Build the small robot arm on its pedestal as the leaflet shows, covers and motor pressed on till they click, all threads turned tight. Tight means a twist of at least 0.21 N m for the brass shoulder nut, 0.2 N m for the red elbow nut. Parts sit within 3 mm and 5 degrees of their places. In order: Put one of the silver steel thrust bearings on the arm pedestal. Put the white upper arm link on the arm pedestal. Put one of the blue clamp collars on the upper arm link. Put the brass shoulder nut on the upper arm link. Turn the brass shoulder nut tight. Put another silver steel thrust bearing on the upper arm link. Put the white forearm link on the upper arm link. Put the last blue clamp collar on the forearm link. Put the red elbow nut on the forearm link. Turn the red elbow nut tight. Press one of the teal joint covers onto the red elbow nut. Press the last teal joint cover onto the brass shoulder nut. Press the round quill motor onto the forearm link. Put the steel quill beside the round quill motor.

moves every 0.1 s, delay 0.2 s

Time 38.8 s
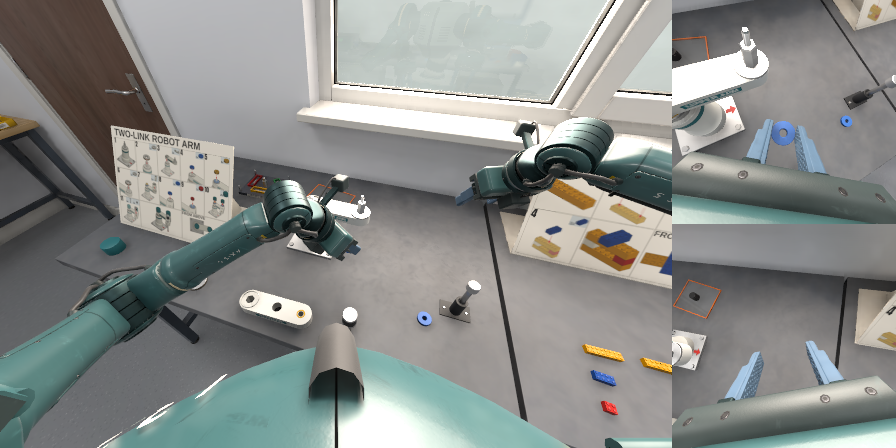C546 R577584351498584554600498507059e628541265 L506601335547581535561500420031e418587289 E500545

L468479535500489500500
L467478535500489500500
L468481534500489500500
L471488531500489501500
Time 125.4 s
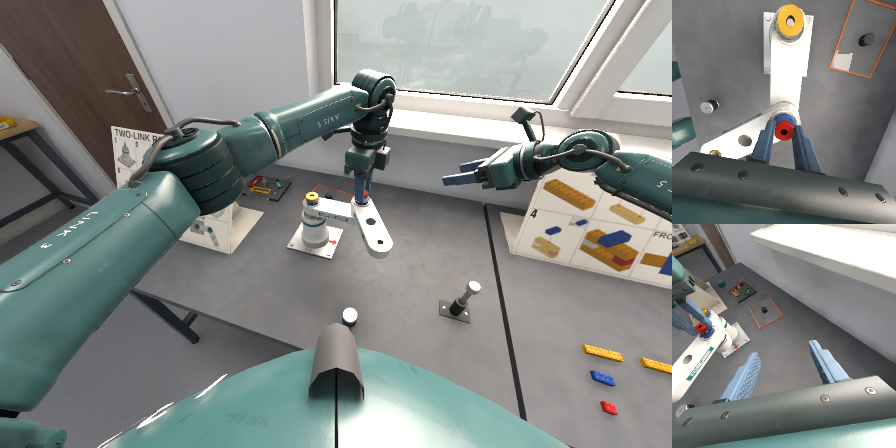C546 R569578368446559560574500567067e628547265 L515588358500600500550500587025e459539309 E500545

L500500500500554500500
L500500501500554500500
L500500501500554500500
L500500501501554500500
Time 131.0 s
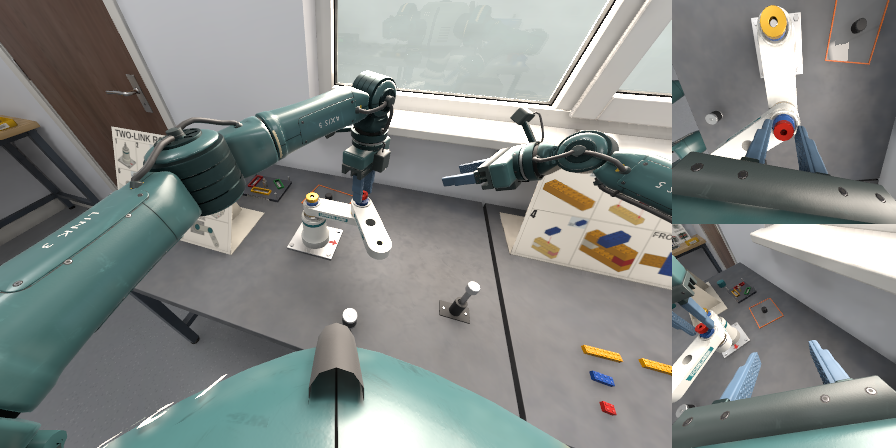C546 R569578368446558560574500567067e628547265 L515588359499600500551500586033e459539309 E500545

L500500500500445500500
L500500500500458500500
L500500500500480500500
hold
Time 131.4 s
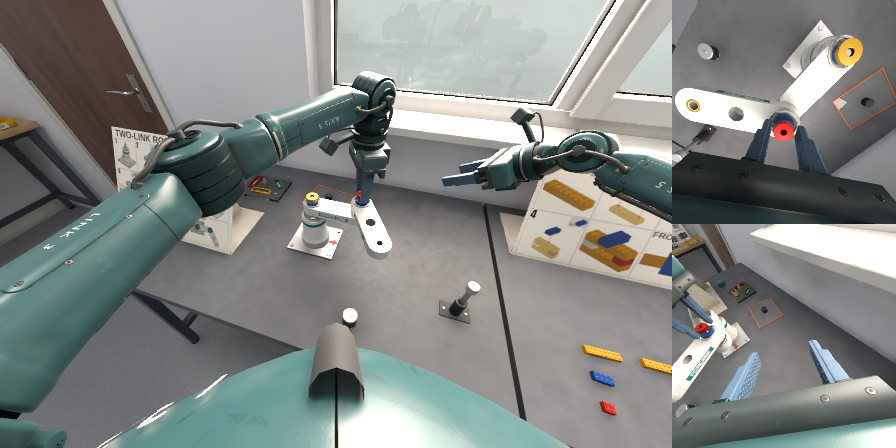C546 R569578368446559560574500567067e628547265 L515588358499600500473500596033e459540309 E500545

hold
L500500500500500500482
hold
hold
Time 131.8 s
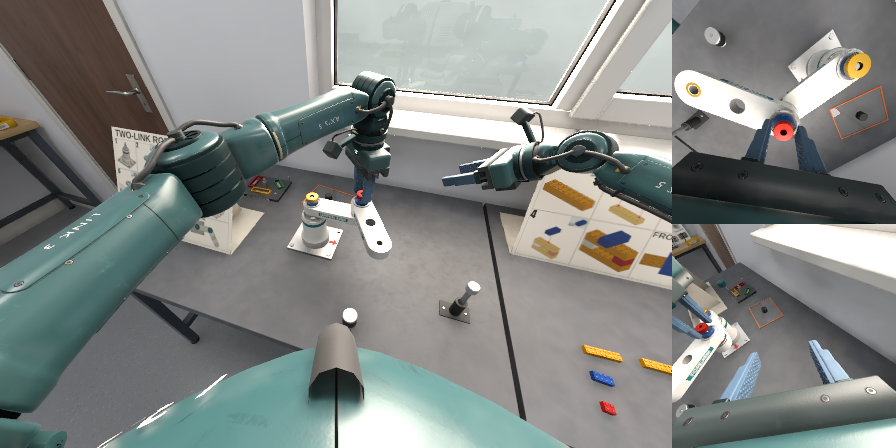C546 R569578368446558560574500567067e628547265 L515588359499600500464500593033e459540309 E500545

L500500500
hold
hold
L500500500500512500500
L500500500500534500500
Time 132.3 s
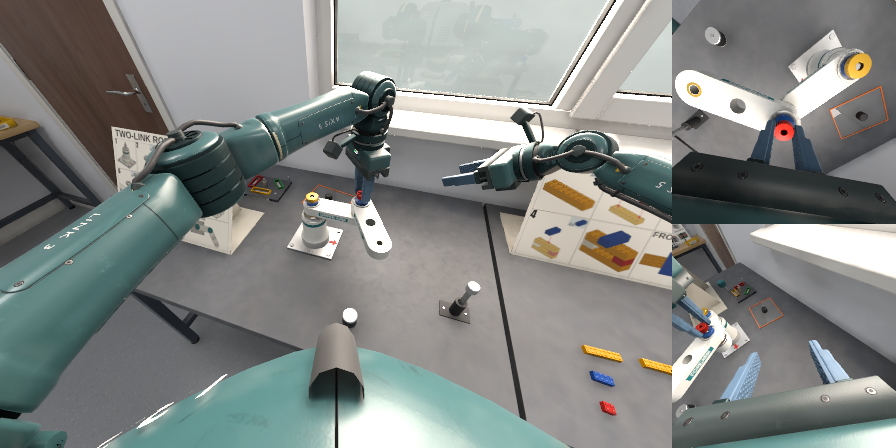C546 R569578368446559560574500567067e628547265 L515588358499600500463500593025e459540309 E500545

L500500500500550500500
L500500500500554500500
L500500500500555500500
L500500500500555500500
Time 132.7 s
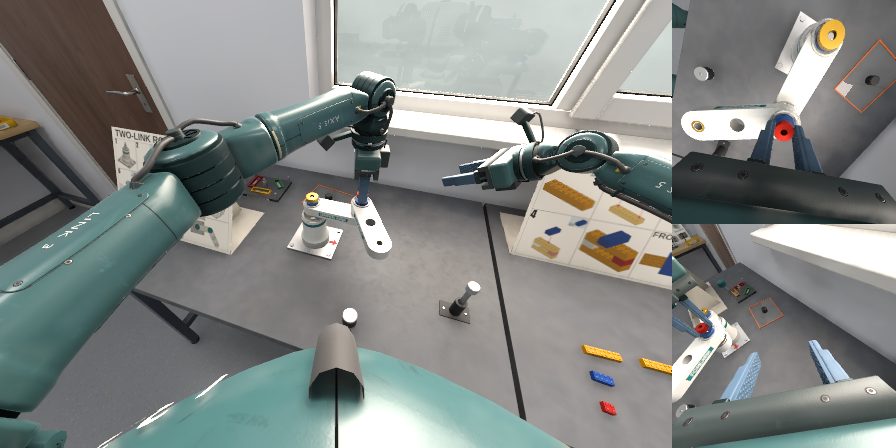C546 R569578368446558560574500567067e628547265 L515588358500600500516500599025e459540309 E500545

L500500500500555500500
L500500500500555500500
L500500500501555500500
L500500500501555500500
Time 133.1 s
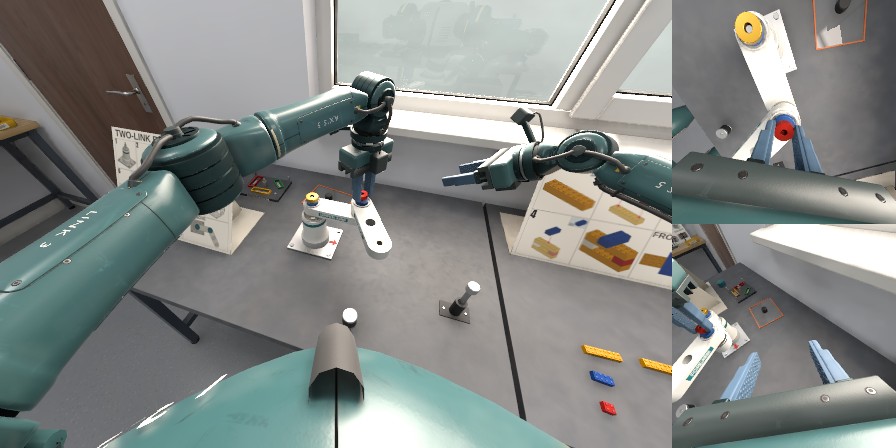C546 R569578368446558560574500567067e628547265 L515588358500600500583500555025e459539309 E500545

L500500500500554501500
L500500500500555501500
L500500500500555500500
L500500500500555500500
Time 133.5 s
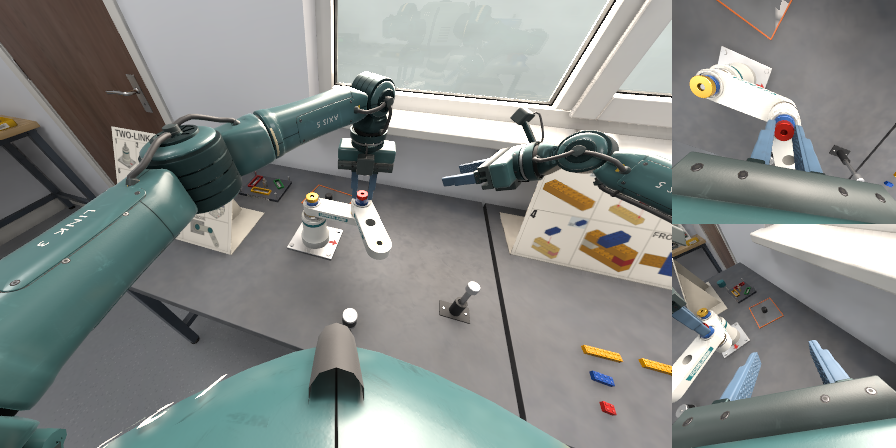C546 R569578368446559560574500567067e628547265 L515589358500600500597500477025e458539309 E500545

L500500500501554500500
L500500500501554500500
L500500500500554500500
L500500500500555501500
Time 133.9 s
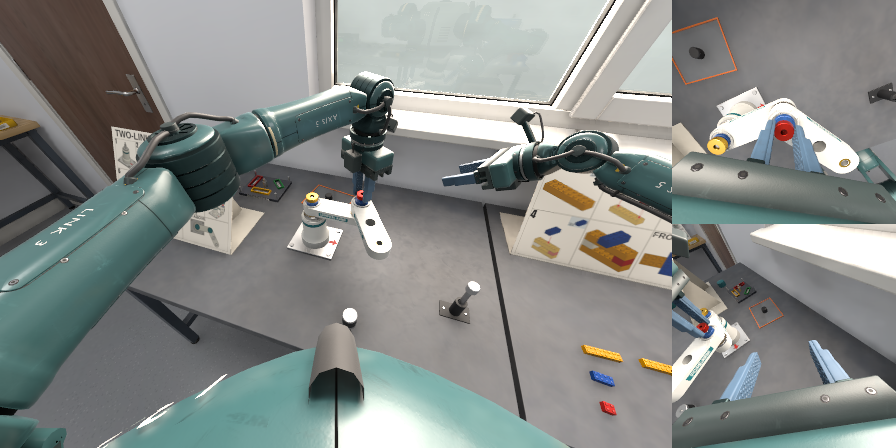C546 R569578368446559560574500567067e628547265 L515589358501600500549500413025e458538309 E500545

L500500500501555501500
L500500500500555500500
L500500500500555500500
L500500500501555500500
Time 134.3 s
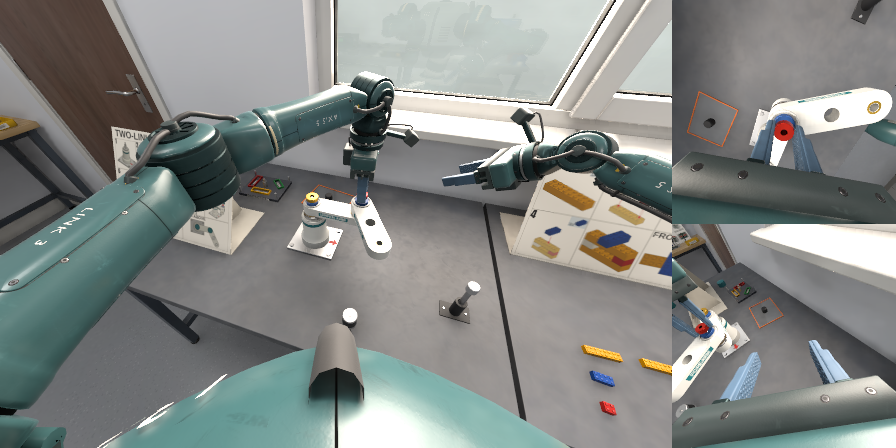C546 R569578368446559560574500567067e628547265 L515589358500600500460500408025e458538309 E500545

L500500500500555500500
L500500500500555500500
L500500500500555500500
L500500500500555500500
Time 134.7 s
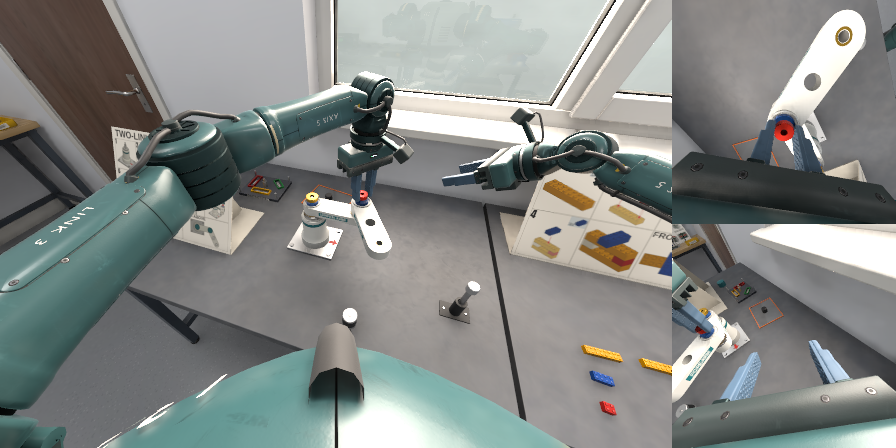C546 R569578368446558560574500567067e628547265 L515589358500600499406500467025e459537309 E500545

L500500500500555500500
L500500500500555500500
L500500500501542500500
L500500500501521500500
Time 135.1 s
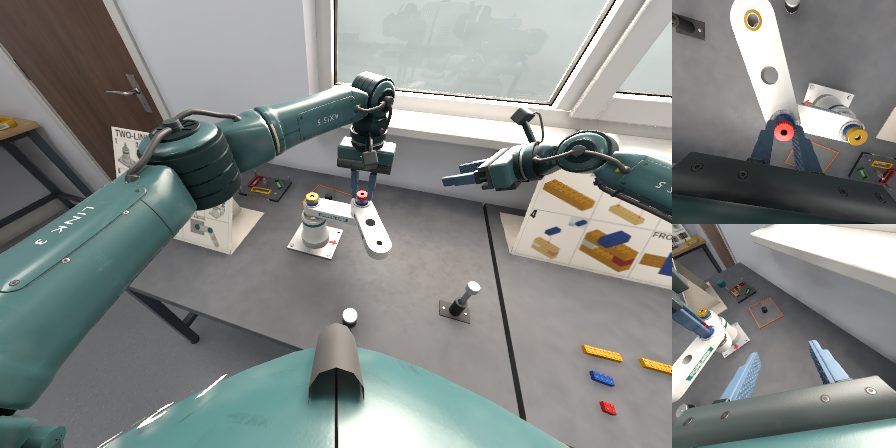C546 R569578368446558560574500567067e628547265 L515589358500600499407500538025e459537309 E500545

hold
hold
L500500500500499500510
L500500500500500500508
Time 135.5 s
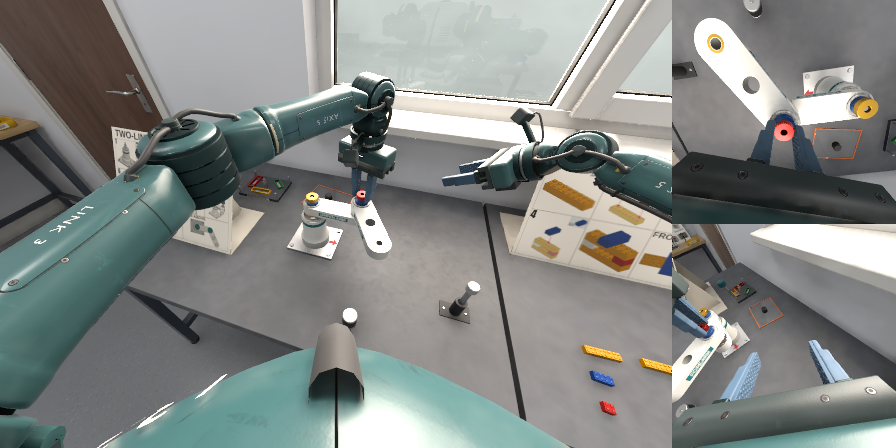C546 R569578368446558560574500567067e628547265 L515589358500600500422500563025e458537309 E500545

L500500500500500500500
hold
L500500500500496500500
L500500500500477500500
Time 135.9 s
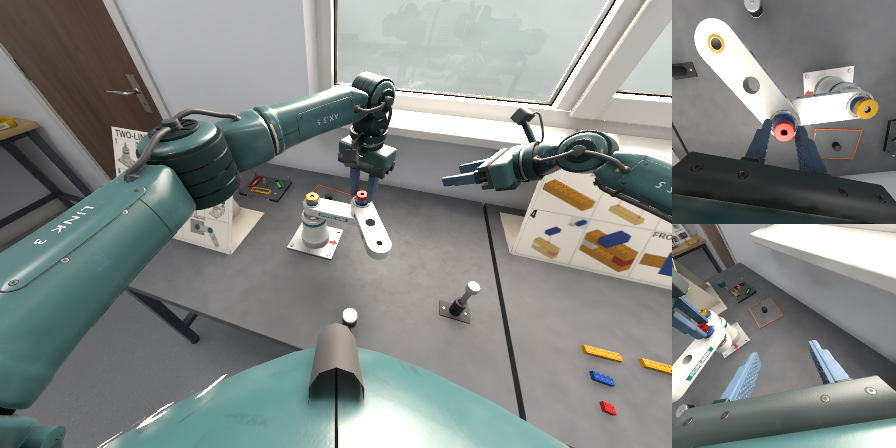C546 R569578368446558560574500567067e628547265 L515589358500600500422500563033e459537309 E500545

L500500500500457500500e500504500
L500500500500447500500
L500500500500445500500
L500500500500446500500
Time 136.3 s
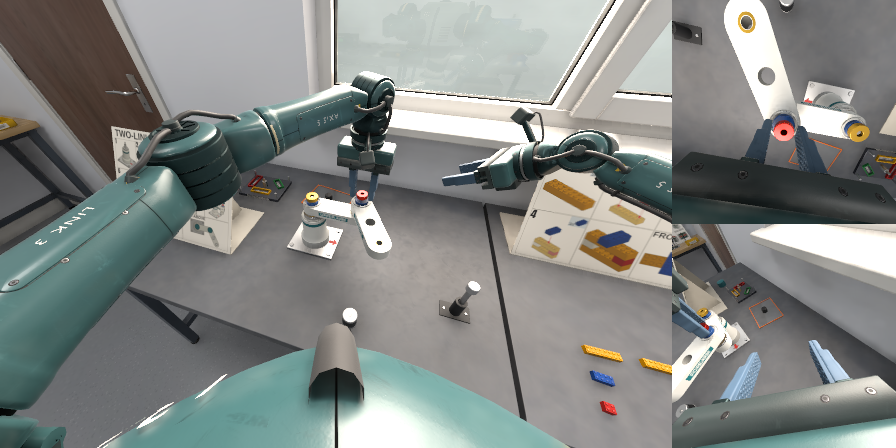C546 R569578368446559560574500567067e628547265 L515588358500600500403500524033e459537309 E500545

L500500500500446500500
L501500500500445499500
L501500500500445499500
L500500500500445500500
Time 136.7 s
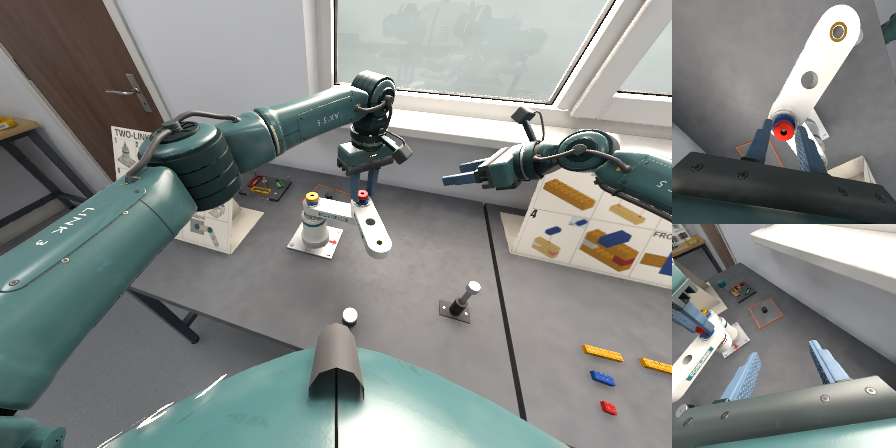C546 R568578368446558560574500567067e628547265 L515588358500600500416500445033e459538309 E500545

L500500500500445500500
L500500500500446500500
L499500501500446500500
L500500500500445500500
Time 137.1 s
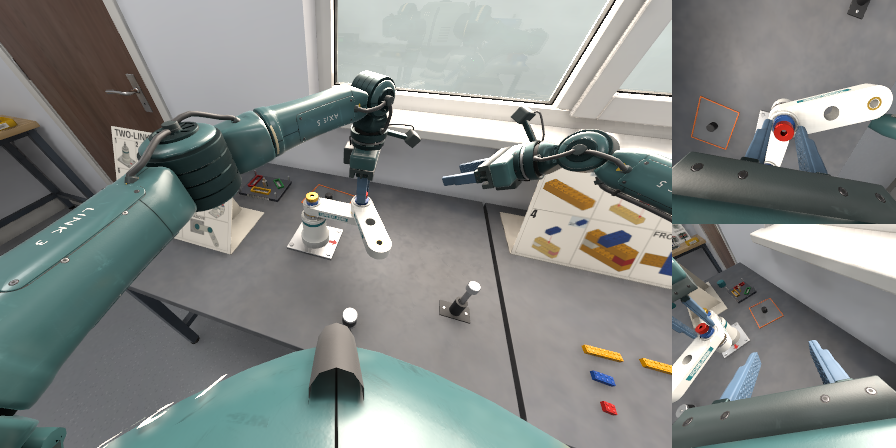C546 R569578368446558560574500567067e628547265 L515588358500600500484500401033e458538309 E500545

L500500500500445499500
L500500500500446499500
L500500500500445500500
L500500500500445500500
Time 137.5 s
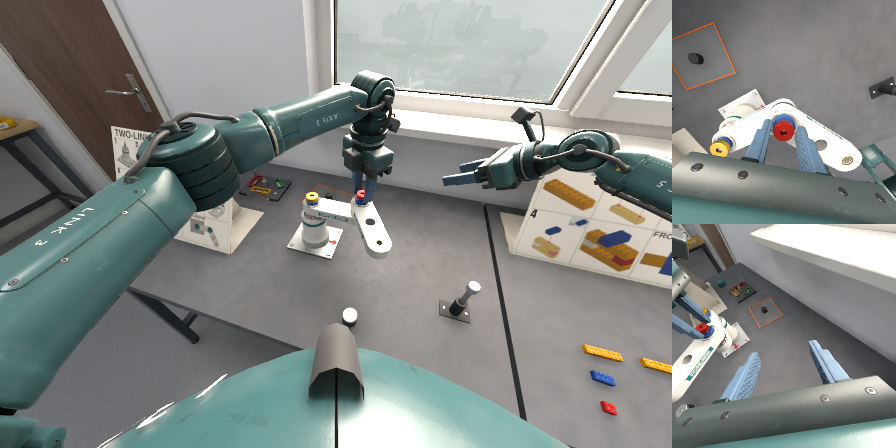C546 R569578368446558560574500567067e628547265 L515588359501600500561500421033e458538309 E500545

L500500500500446500500
L500500500500446500500e501504500
L500500500500445500500
L500500500500445500500
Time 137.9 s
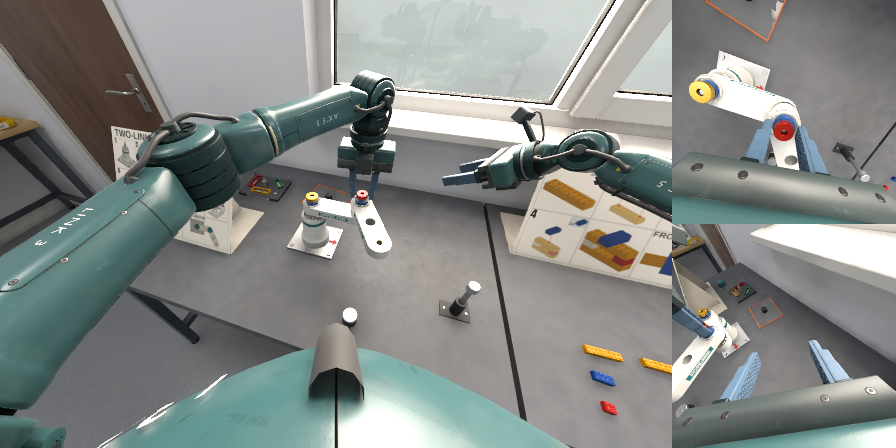C546 R569578368446559560574500567067e628547265 L515588359500600501600500491033e458538309 E500545

L500500500500445500500
L500500500500445500500
L500500500500445500500
L500500500500446500500
